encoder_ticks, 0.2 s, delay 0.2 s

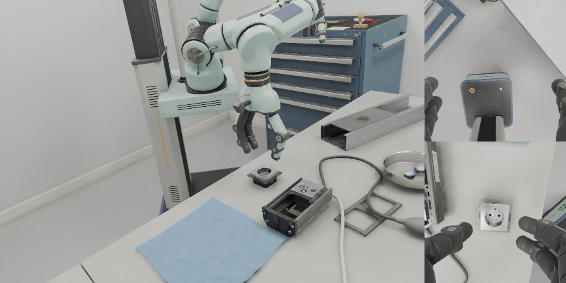R joints 18 68 -109 106 44 103 68, 203 -718 864, 0 0 -100, -65 76 0, 63, tips 0 -43 176, 15 42 178, -15 42 178. L joints -48 41 -12 83 -32 82 108, 522 -105 1027, 0 0 -100, 0 -100 0, 152, tips 0 92 177, 15 -91 178, -15 -91 178. Torso joints 455. Camera 109 -1501 1273, -4 90 -43, 99 -2 -13
2256,2821,813,3251,2550,3217,2823,63,0,-43,176,15,42,178,-15,42,178,1500,2516,1908,2994,1688,2979,3280,152,0,92,177,15,-91,178,-15,-91,178,455

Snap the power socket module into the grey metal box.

2266,2843,818,3256,2572,3221,2816,62,0,-43,176,15,42,178,-15,42,178,1500,2516,1908,2993,1688,2980,3280,152,0,92,177,15,-91,178,-15,-91,178,454
